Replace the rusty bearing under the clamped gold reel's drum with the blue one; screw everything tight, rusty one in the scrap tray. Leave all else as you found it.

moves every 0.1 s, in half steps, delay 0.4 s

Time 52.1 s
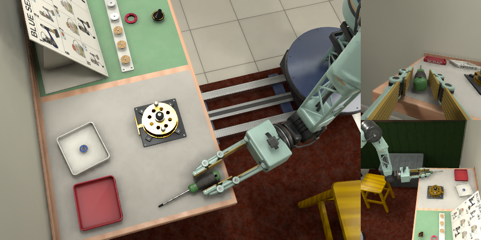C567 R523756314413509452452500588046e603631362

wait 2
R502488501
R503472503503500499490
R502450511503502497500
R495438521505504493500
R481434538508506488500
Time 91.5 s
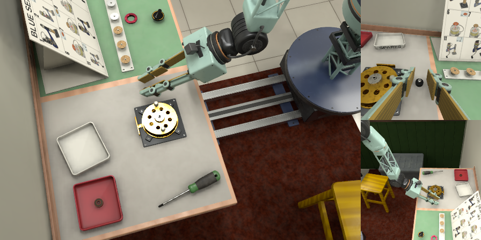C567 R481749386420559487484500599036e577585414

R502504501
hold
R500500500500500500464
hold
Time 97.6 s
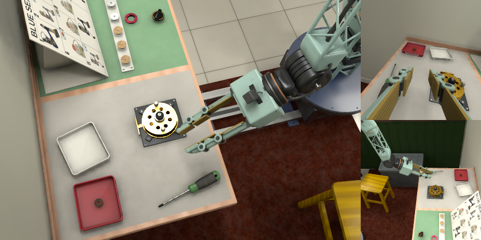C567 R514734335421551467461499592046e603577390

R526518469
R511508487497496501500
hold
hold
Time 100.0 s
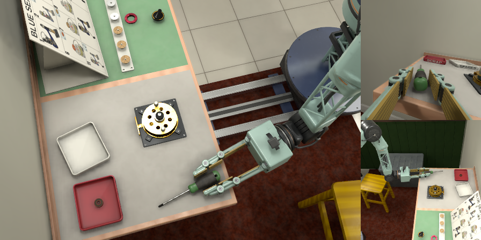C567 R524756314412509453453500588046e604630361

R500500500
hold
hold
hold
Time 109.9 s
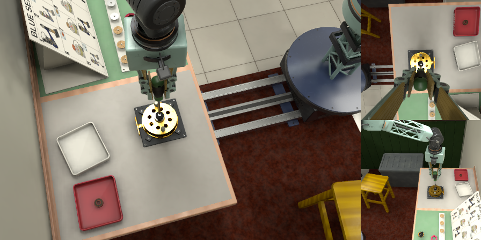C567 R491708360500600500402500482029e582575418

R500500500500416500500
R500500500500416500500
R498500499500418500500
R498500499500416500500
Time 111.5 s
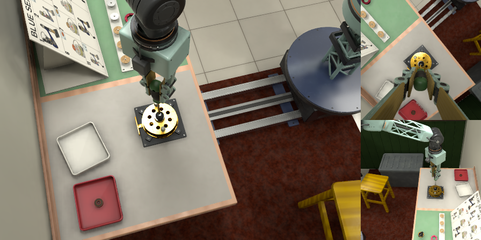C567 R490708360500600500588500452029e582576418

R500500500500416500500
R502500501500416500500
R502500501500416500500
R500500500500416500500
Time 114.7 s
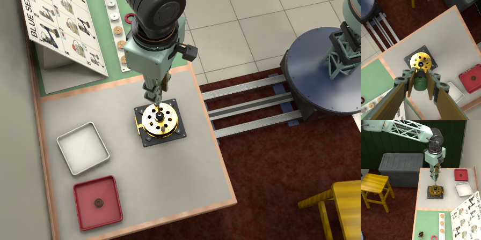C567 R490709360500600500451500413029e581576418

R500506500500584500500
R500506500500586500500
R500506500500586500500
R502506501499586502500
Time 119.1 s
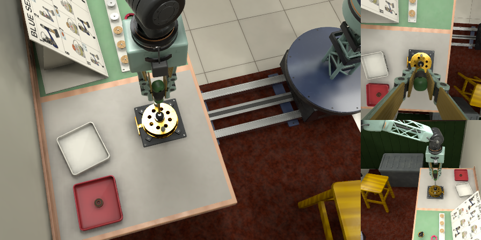C567 R491708359500600500596500526029e581576418

R500506500500454500500
R500510500500492500500
R500508500500536500500
R500506500500568500500
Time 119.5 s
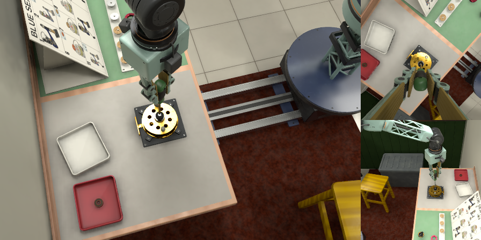C567 R491708359500600500564500577029e581576418

R498506499502582501500
R498506499502584501500
R499506502500586500500
R499506502500586500500
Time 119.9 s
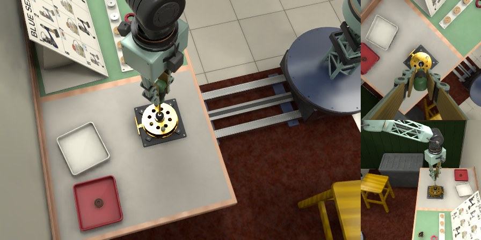C567 R491709359500600500567500574029e581576418

R499506502500586500500
R500506500502586501500
R500506500502586501500
R499506502500584500500
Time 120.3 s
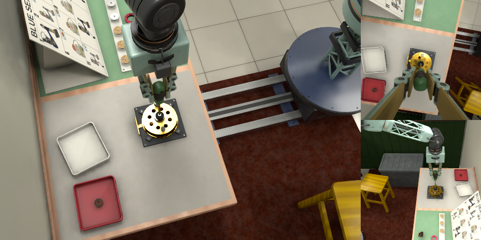C567 R491709359500600499597500522029e581576417

R497506501501586498500
R499506502500586500500
R500506500502586501500
R500506500502586501500
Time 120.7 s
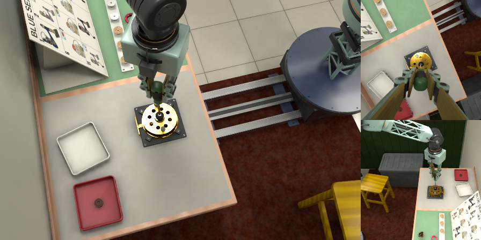C567 R491709359500600500593500462029e582576417

R499506502500586500500
R499506502501586498500
R499506502500586500500
R500506500500584500500
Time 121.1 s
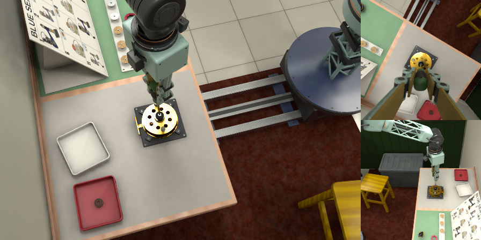C567 R491709359499600500554500416029e581576418

R500506500500584500500
R500506500500586500500
R500506500500586500500
R500506500500586500500
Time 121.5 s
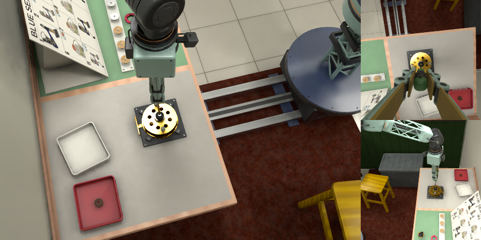C567 R490709360500600500495500400029e581576418

R500506500500586500500
R500506500500586500500
R500506500500586500500
R502506501500586500500
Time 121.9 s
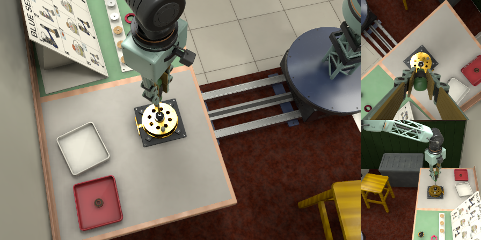C567 R490709360500600500438500421029e581576418

R500506500500584500500
R500506500500584500500
R500506500500586500500
R500506500500586500500
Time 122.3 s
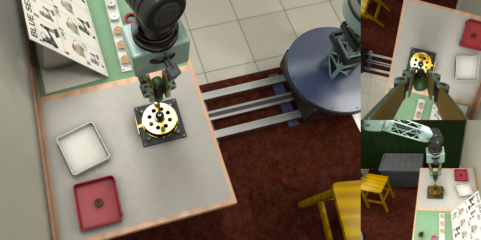C567 R491709360500600500404500472029e581576417

R500506500500586500500
R500506500500576500500
R500506500500546500500
hold
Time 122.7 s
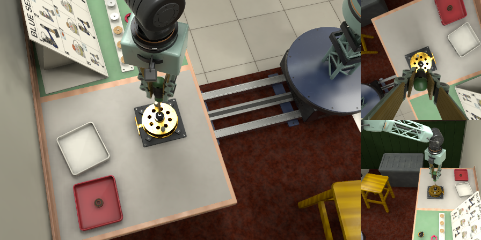C567 R491709360500600500405500532029e581576417

hold
R500500500
R500494500500496500500
R500494500500466500500
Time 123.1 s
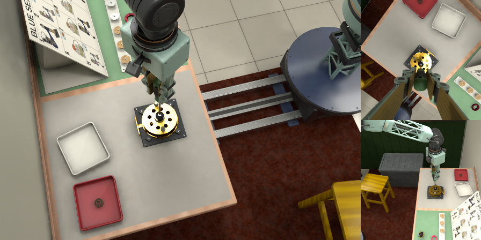C567 R491709360500600500427500568029e581576417

R500496500500434500500
R500500500500418500500
R500500500500418500500
R500500500500418500500
R500500500500416500500
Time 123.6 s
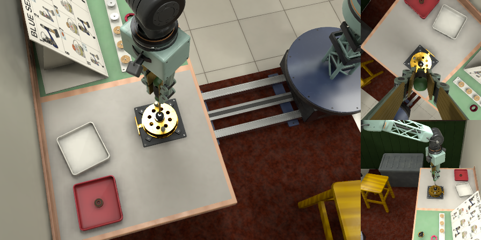C567 R491708360500600500421500561029e581576418

R499500502500416500500
R497498501500416500500
R498500499500416500500
R500500500500416500500
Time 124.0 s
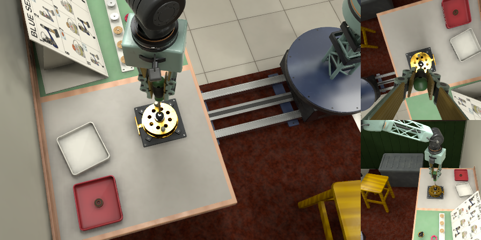C567 R491708360500600500400500506029e582576418

R500500500500416500500
R500500500500418500500
R500500500500418500500
R500500500500416500500
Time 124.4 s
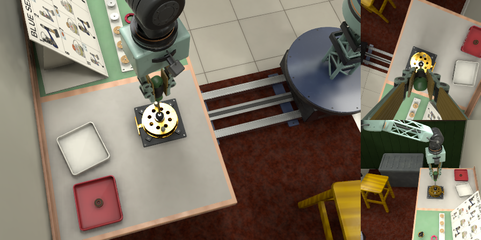C567 R490708360500600500415500447029e581576418

R500498500500416500500
R499500497500416500500
R501500498500416500500
R500500500500418500500
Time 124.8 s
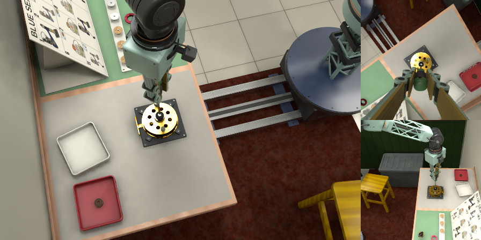C567 R490708360500600500461500408029e581576418

R500500500500418500500
R500500500500416500500
R500500500500416500500
R500500500500416500500
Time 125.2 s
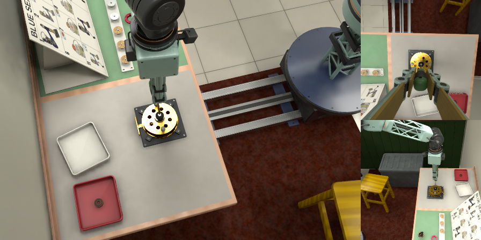C567 R490708359500600500522500403029e581576418

R500500500500418500500
R500500500500418500500
R500500500500416500500
R501500498500416500500
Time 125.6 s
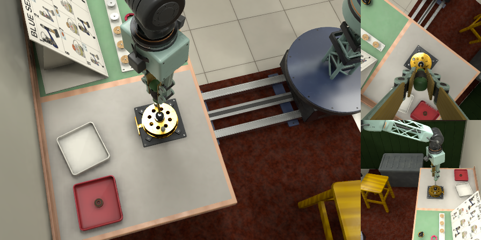C567 R490708360500600500574500433029e581576418

R501500498500416500500
R502500501500416500500
R502500501500416500500
R500500500500418500500
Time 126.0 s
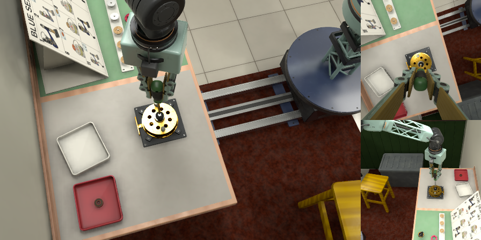C567 R490708360500600500599500488029e581576417

R500500500500416500500
R500502500500424500500
R500506500500454500500
R500510500
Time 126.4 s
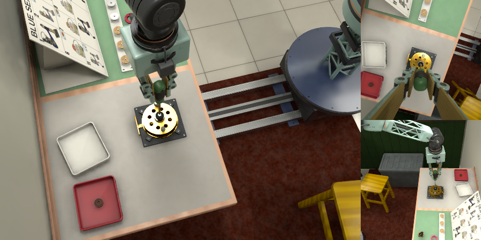C567 R491709359500600500588500548029e582576417

R499508502500498500500
hold
hold
R500506500
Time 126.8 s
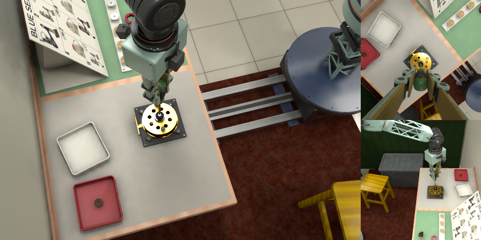C567 R491709359500600500554500584029e581576417

R500506500502508501500
R500506500500538500500
R500506500500568500500
R500506500500582500500
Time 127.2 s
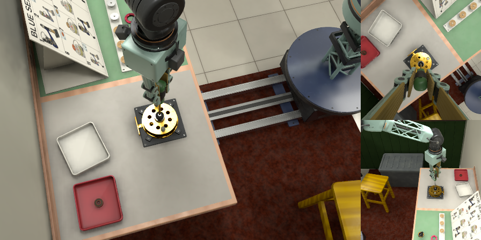C567 R491709359500600500552500585029e581576418

R500506500502584501500
R498506499500584500500
R497506501500584500500
R497506501500586500500
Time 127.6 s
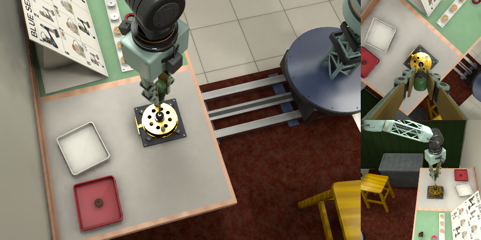C567 R491709359500600500572500570029e581576417

R500506500500586500500
R500506500502584501500
R499506502502584501500
R499506502500584500500
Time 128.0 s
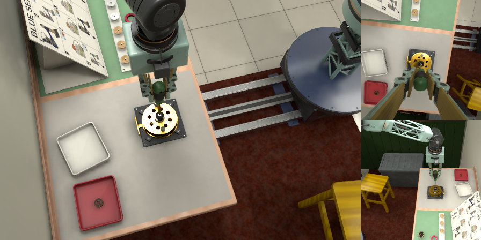C567 R491709359500600500599500517029e581576417

R499506502500584500500
R499506502500584500500
R500506500502584501500
R499506502500586500500
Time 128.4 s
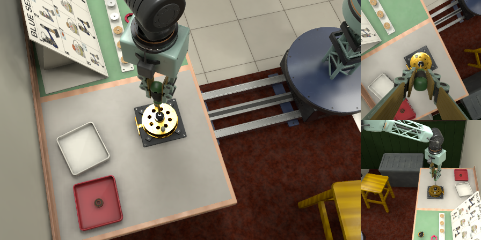C567 R490709359500600500590500457029e581576417

R499506502500586500500
R499506502501586498500
R500506500500586500500
R500506500502580501500
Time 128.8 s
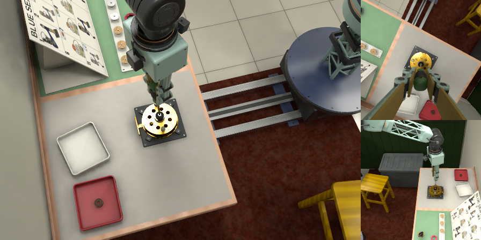C567 R491709359500600500551500414029e581576417

R500506500500560500500
R500506500501544498500
R499506502501536498500
R500506500500534500500
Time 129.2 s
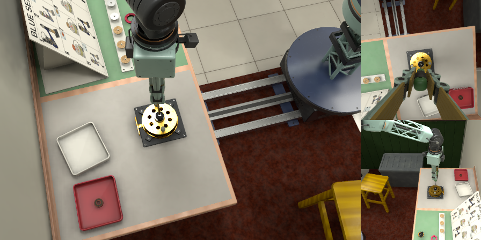C567 R490709360500600499493499400029e581576418

R500506500500534500500
R500506500500534500500
R500506500501534498500
R500502500500492500500
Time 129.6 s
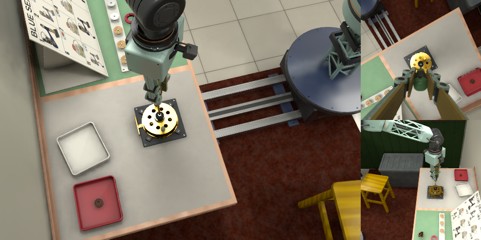C567 R490709360500600500461500408029e581576418

hold
R500502500500490500500
hold
hold
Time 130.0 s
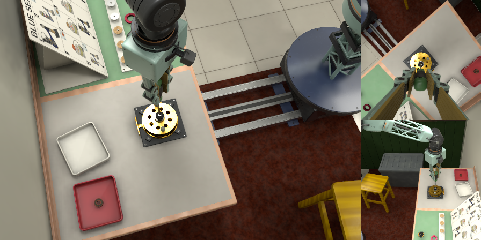C567 R490709360500600500444500417029e581576417

R500496500
R501490498
R502478494502496501500
R503472486505490504500
R512472466514476509500
R522478442523462514500
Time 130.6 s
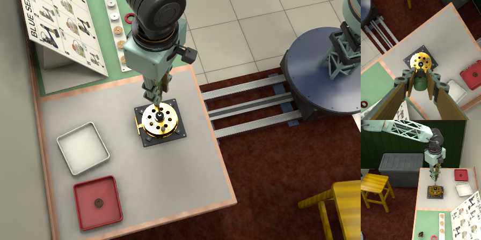C567 R491709360500600500451500413029e582576418

R533486416533448520500
R540494404541438523500
R545504399547432523500
R547510402551430524500
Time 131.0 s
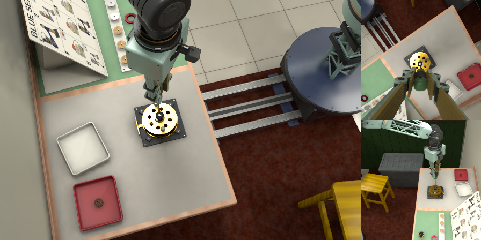C567 R491704357497600503459501409029e584574415

R550518403555430523500
R555524409557430524500
R552534416560432523500
R553540425564432522500
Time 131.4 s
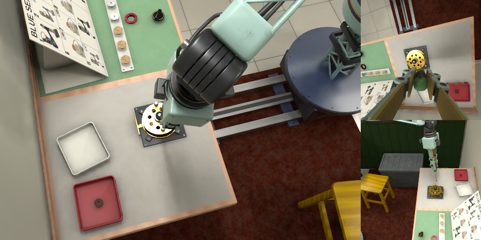C567 R499702339479595523498524403029e596579395

R553548434567434519500
R549554443569436520500
R545558454572438518500
R542560464573440517500
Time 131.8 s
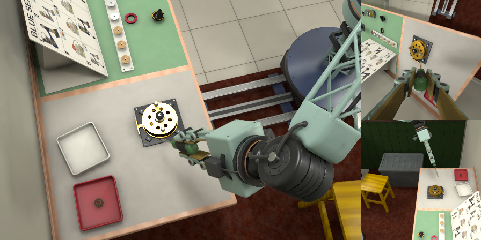C567 R510707320450577541536561429029e613590373

R538562475573442515500
R532562486573444515500
R525558496575444515500
R520554503576446513500
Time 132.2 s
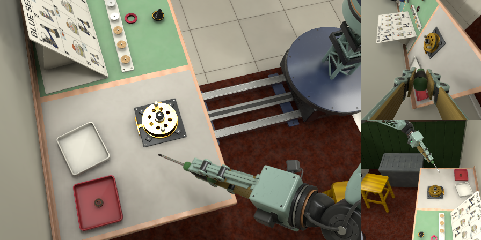C567 R519718309423548542547587487029e627605356

R513550511575446511500
R505548516573448510500
R497544522570446512500
R490542524566444512500
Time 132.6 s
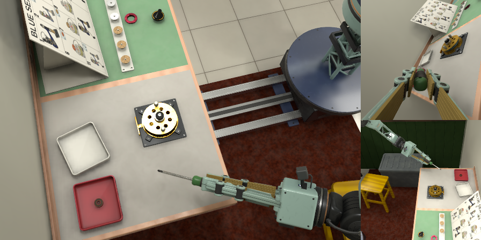C567 R526730305405520524529581551029e634617348

R483542526559444512500
R479542524551448511500
R480544521537460509500
R484544516525470507500
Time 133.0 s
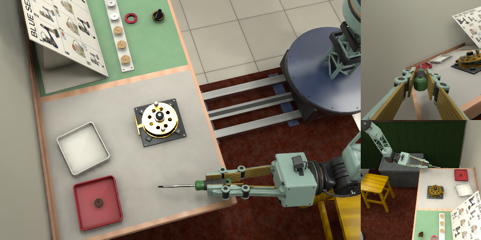C567 R528740308401507491494542590029e628622349

R489538507511484504500
R492528504
R496518501500500500500
R497510501500500500517
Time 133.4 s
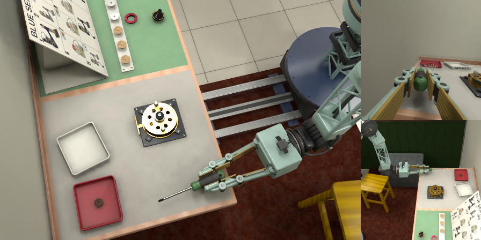C567 R525749313409509459460505591029e610625359

R498502499
hold
hold
hold
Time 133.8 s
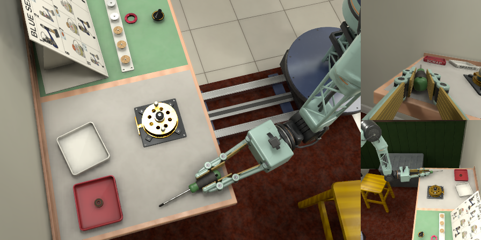C567 R524756314412509453453500588029e604630361

hold
R502488501
R506474502
R511452506501500496500
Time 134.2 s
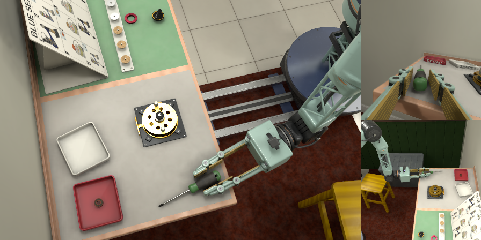C567 R524756314412509453453500588046e603631361

R516438510505502491500
R521432512508504484500
R525440513513506475500
R526444515515508469500
R528446516516508467500
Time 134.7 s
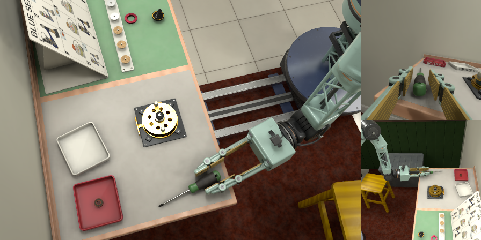C567 R525751314412510453453500588046e605625362

R530450517516508465500
R530450517516508465500
R525458513514506471500
R516472508512504479500
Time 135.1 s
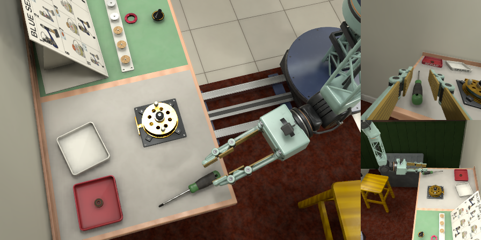C567 R530738317414526457455500589046e612599368

R508488503506502487500
hold
R500498500
hold
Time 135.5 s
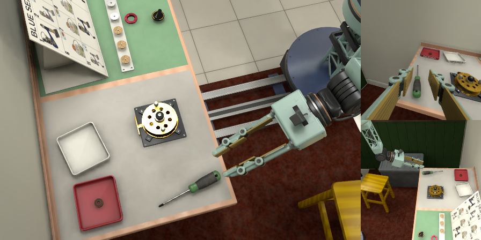C567 R536728320420547464459500591046e622574378

hold
hold
hold
hold
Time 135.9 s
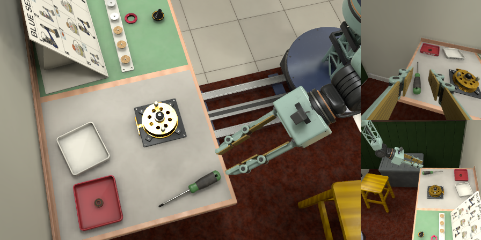C567 R537726321422553466460500592046e623570381

hold
hold
hold
hold
